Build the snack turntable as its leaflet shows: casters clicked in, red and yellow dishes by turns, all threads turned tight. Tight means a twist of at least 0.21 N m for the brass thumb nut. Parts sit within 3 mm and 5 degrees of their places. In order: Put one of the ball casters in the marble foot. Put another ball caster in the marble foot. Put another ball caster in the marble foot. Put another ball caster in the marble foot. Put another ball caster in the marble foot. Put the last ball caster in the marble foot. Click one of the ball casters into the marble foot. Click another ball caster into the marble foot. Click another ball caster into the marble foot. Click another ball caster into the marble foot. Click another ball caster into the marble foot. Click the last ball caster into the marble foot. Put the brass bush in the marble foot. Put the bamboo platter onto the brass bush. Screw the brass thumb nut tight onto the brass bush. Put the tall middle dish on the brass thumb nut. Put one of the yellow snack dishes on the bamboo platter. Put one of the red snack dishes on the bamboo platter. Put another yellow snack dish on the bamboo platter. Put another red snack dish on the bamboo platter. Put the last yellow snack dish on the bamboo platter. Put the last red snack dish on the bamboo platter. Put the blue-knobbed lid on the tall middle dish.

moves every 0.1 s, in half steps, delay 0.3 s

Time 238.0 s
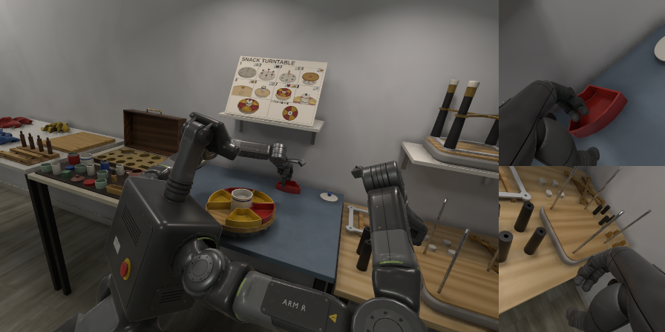C522 R600600385500600500597500524029t515524624i524569625m506569625r490541566l479540559e555587311 L558631539507598517461519410044t515483624i524423625m506424625r490459566l479461559e465586511

L498500501500498498500
hold
hold
hold
L498514500500502500500t500495500i500504500m500505500
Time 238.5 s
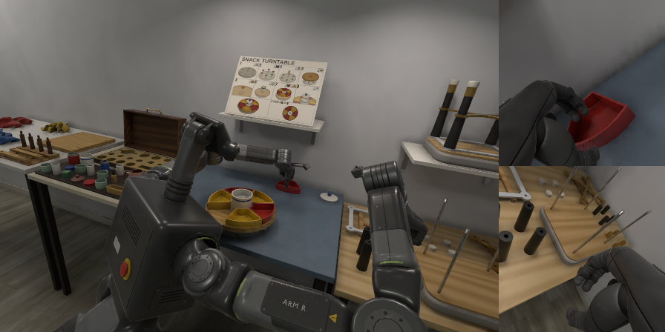C522 R600600385500600500597500524029t515524624i524569625m506569625r490541566l479540559e555587311 L560634543507598521466522408044t515483624i524423625m506424625r490459566l479461559e468588510

L500530500e504512499
L498542500500502500500i500504500m500505500e506514500
L500536500t500497500i500504500m500505500
L498522500t500497500i500504500m500505500
Li500504500m500505500
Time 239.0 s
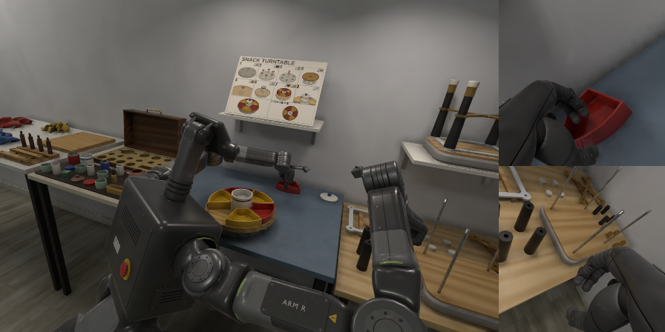C522 R600600385500600500597500524029t515524624i524569625m506569625r490541566l479540559e555587311 L561639543508598520465522409036t515479624i524427625m506429625r490459566l479461559e468590510

Lt500497500i500504500m500505500
Lt500497500i500504500m500505500
Lt500497500i500504500m500505500
Lt500496500i500504500m500505500
Lt500496500i500504500m500505500
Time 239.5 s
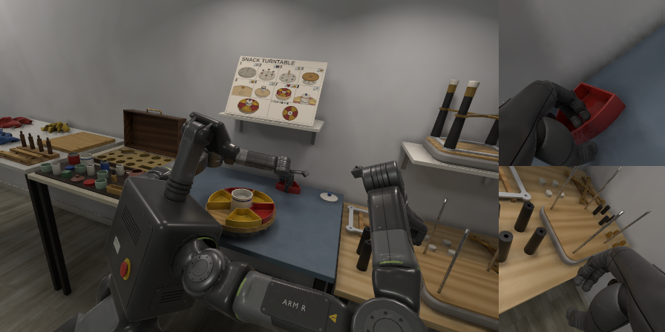C522 R600600385500600500597500524029t515524624i524569625m506569625r490541566l479540559e555587311 L561642543508598521465522409025t515475624i524433625m506437625r490459566l479461559e468591510

Lt500496500i500504500m500505500
Lt500496500i500504500m500505500
Lt500496500i500504500m500505500
Lt500496500i500505500m500500499
Lt500496500i500505500
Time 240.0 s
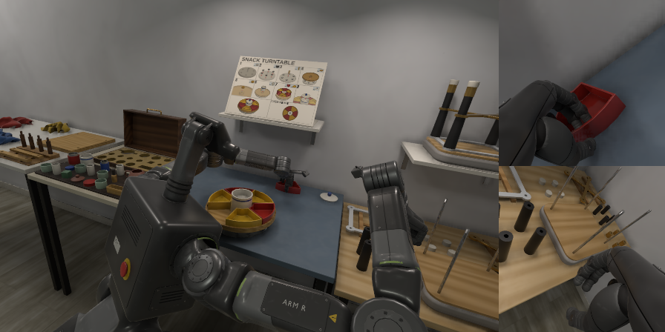C522 R600600385500600500597500524029t515524624i524569625m506569625r490541566l479540559e555587311 L561642543508598521465522409013t515470624i524439625m506444626r490459566l479461559e468591510

Lt500496500i500505500m500498500
Lt500496500i500505500
Lt500496500i500505500
L496496499t501492497i499504498m500504498
L495482497500504500500t503474489i497512494m499512494r500500498l500499498
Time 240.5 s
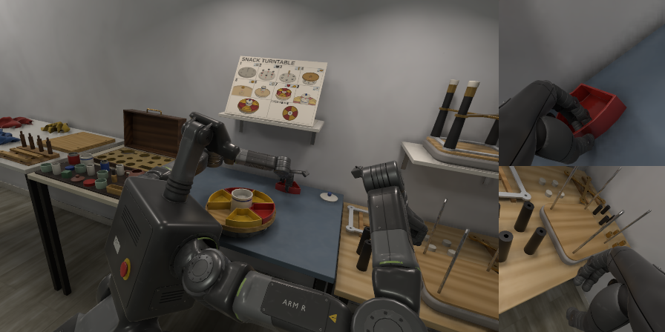C522 R600600385500600500597500524029t515524624i524569625m506569625r490541566l479540559e555587311 L561642543508598521465522409005t515465624i524446626m506444625r490459566l479461559e468591510

L493466488500510500500t506460477i495520489m498519489r500500497l500500497
L487448468500520500500t506459475i494522488m498519488l501500497
L480444446500530500500t506460475i494523487m498521487r500500497l501499498
L476442430500536498500i495524487r500500497l501499498
L474446423500538498500l500500498
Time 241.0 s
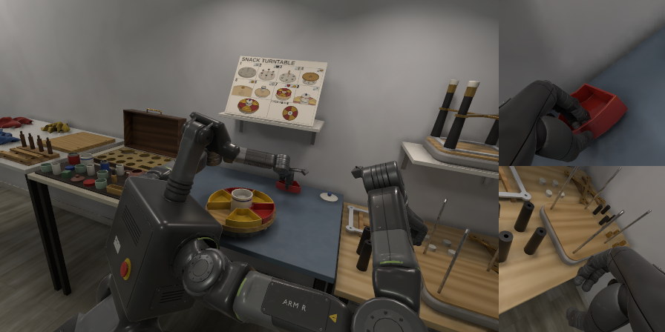C522 R600600386500600500597500524029t515524624i524569625m506569625r490541566l479540559e555587311 L560637541509598520460522411000t515460623i523447625m507446624r490459563l479461557e465588512

L475448420500538500500r500500497l500500498e455472514
L475450418500540500500e458472510
L473452417500540502500r500499497l500499498e459472508
L471454417498540500500
L473456417498538500500
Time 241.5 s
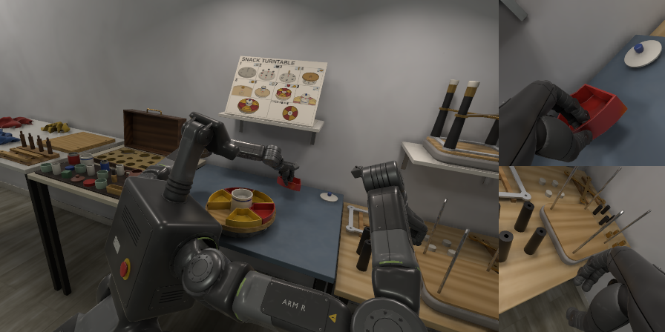C522 R600600385500600500597500524029t515524624i524569625m506569625r490541566l479540559e555587311 L555625523515597517435523428000t515460623i523447625m506446624r490459559l479460554e454581516

L473456417498538500500r499499498l500499499
L473460417500538500500
L474466423500536500500
L479478437500530500500e490492500
L484490455500522500500e492494500
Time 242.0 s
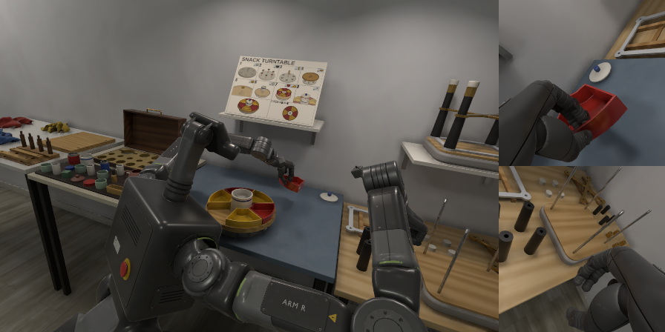C522 R600600385500600500597500524029t515524624i524569625m506569625r490541566l479540559e555587311 L549615503519597511415522452000t515460623i523447625m506446624r490458556l478459552e446577518

L492496475500512500500
hold
hold
L496498501498500500500
hold
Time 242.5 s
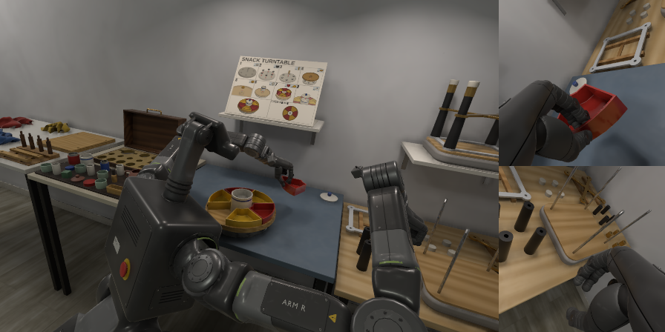C522 R600600385500600500597500524029t515524624i524569625m506569625r490541566l479540559e555587311 L547612493521597508409522466000t515460623i523447625m506446624r490458556l478458551e443576518

hold
L498496500t507462476m498522486r500499499l500500499 B500499502
B499497508
B497493517
B496488527
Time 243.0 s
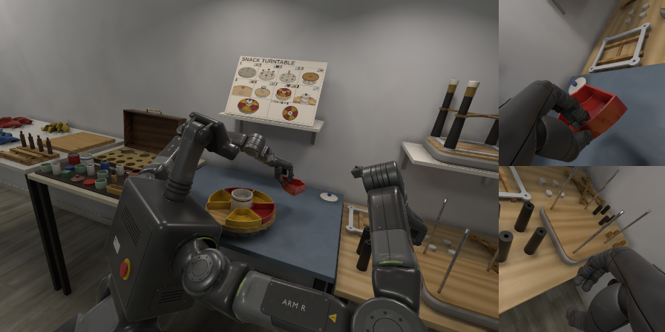C522 R600600386500600500597500524029t515524624i524569625m506569625r490541566l479540559e555587312 L546613493521598508409522466000t515460623i523447625m506446624r490458556l478458551e443576518

B495484537
B494481545
B493478553
B493474560
B492471567
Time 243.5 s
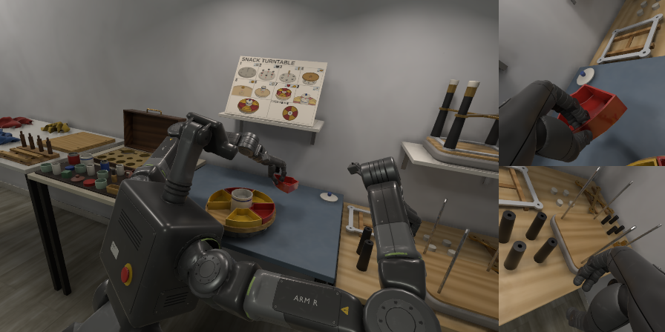C522 R601600397500600500594500534029t515524624i524569625m506569625r490541566l479540559e564587318 L536612498520598510413522456000t515460623i523447625m506446624r490457555l478458551e431576512

B491469573
B490467576
B490465581
B490464585
B491464585
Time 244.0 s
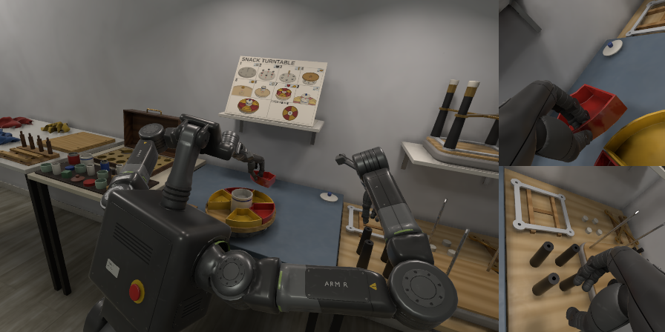C522 R599600422500600500583500556029t515524624i524569625m506569625r490541566l479540559e582587338 L512612505517598514426522437000t515460623i523447625m506446624r490457555l478458551e407576493

Lt506462477 B490463586
B490463586
B490463585
B490464582
B491466579
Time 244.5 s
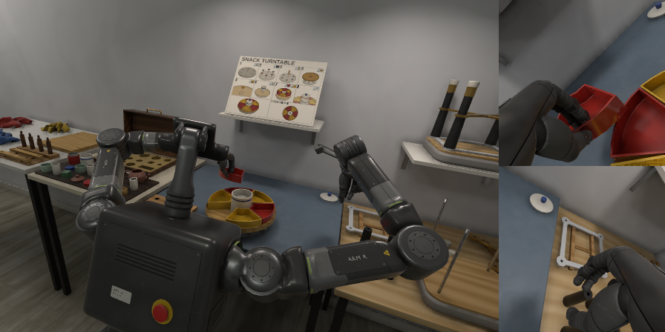C522 R588601453500600499562500578029t515524624i524569625m506569625r490541566l479540559e597587367 L480613506512598518448522417000t515460623i523447625m506446624r490457555l478458551e383576463

B491469574
B492471569
B492474562
B493477554
B494480546
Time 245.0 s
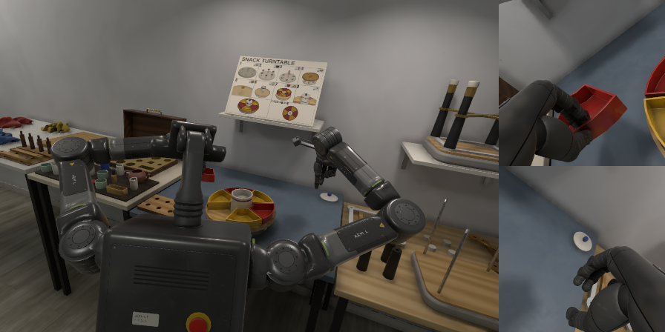C522 R570601477500600499538500592029t515524624i524569625m506569625r490541566l479540559e603587397 L452613498506598521473522406000t515460623i523447625m506446624r490457555l478458551e371576430

B495484538
B496488529
B497492520
B499495510
hold
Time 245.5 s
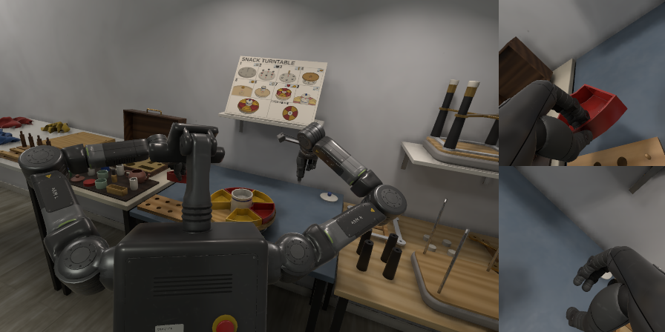C522 R557600488500600500523500597029t515524624i524569625m506569625r490541566l479540559e602587414 L438613490503598522488522403000t515460623i523447625m506446624r490457555l478458551e368576410

hold
hold
hold
hold
hold
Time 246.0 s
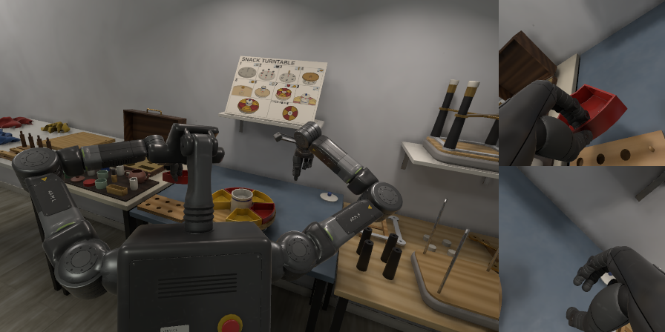C522 R556600489500600500522500598029t515524624i524569625m506569625r490541566l479540559e602587416 L436613489502598522490522403000t515460623i523447625m506446624r490457555l478458551e368576408

hold
L513494483500510500500t506463478i494525486m498523485
L529494466500520500500
L548496448500532500500
L556500440500538500500
L561504435500542498500e491506494
L562506433500542498500
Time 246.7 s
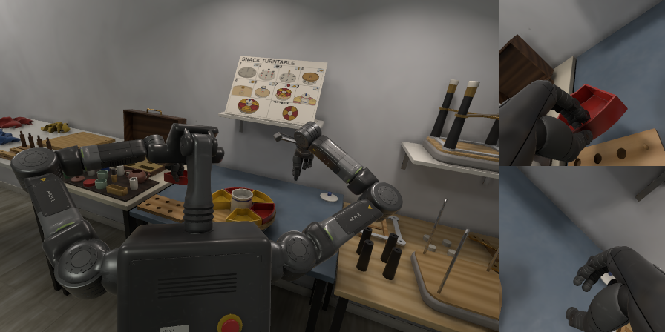C522 R556600489500600500522500598029t515524624i524569625m506569625r490541566l479540559e602587416 L440612485504598521482522404000t515460623i524447625m506446624r490457555l478458551e367577407

L561508435500542498500
L561508435500542500500
L563512437500542500500
L563512437500540500500
L564514440500540500500e514508520
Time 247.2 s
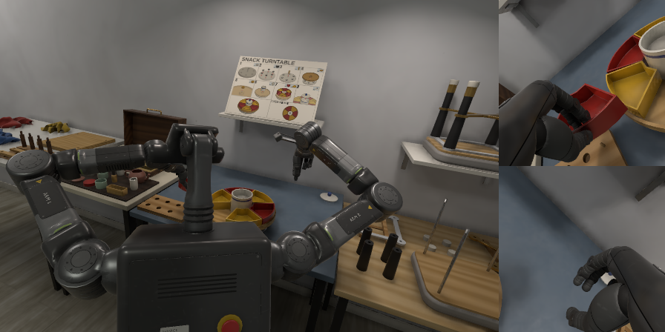C522 R556600489500600500522500598029t515524624i524569625m506569625r490541566l479540559e602587416 L455614471511598519452522415000t515460623i524447625m506446624r490457555l478458551e366578407

L561514443500540498500e516508520
L552514455500534498500e518508521
L539514468500526498500
L520508484500514500500
hold
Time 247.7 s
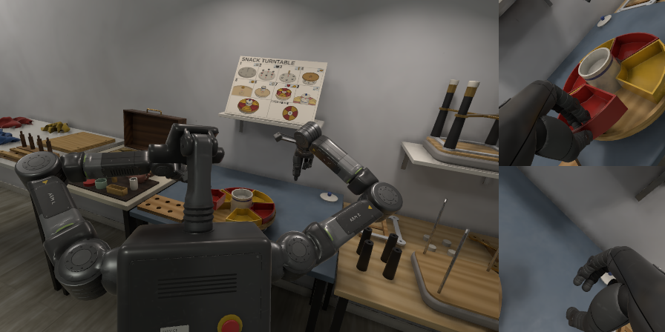C522 R556600489500600500522500598029t515524624i524569625m506569625r490541566l479540559e602587416 L470618457516598515427522436000t515460623i524447625m506446624r490457555l478458551e369580411

hold
hold
hold
L504504501501496496500
L509508504503494495500
L513512505503494495500
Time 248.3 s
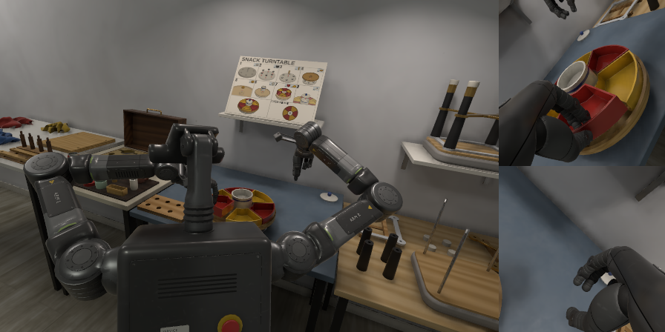C522 R556600489500600500522500598029t515524624i524569625m506569625r490541566l479540559e602587416 L474620454517598513421522442000t515460623i524447625m506446624r490457555l478458551e370581413

L511510505503494495500
L510516502
L508520502
L504522501
L500520500
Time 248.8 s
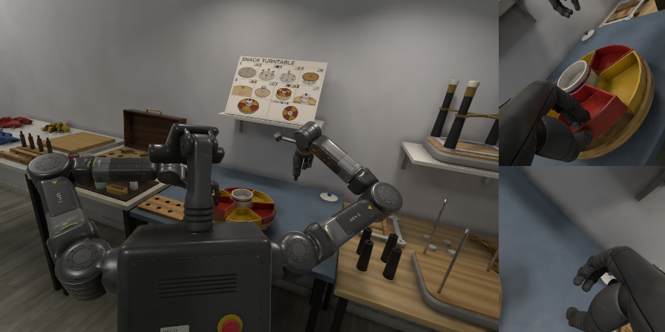C522 R556600489500600500522500598029t515524624i524569625m506569625r490541566l479540559e602587416 L477622456520597515425525439000t515460623i524447625m506446624r490457555l478458551e372583415

L497520497
L497518497
L497514497
L497510497
Le500496498
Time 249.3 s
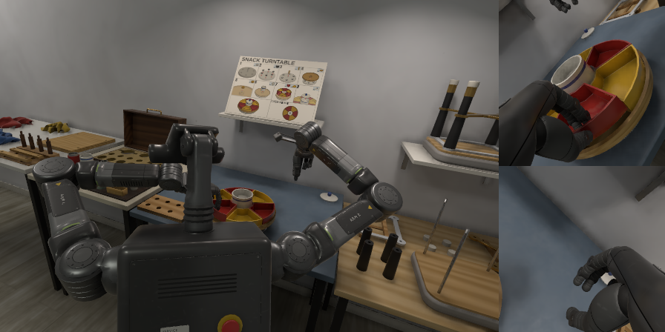C522 R556600489500600500522500598029t515524624i524569625m506569625r490541566l479540559e602587416 L478628456520597515425526439000t515460623i524448625m506446624r490457555l478458551e372586416

L499500498
hold
hold
hold
hold
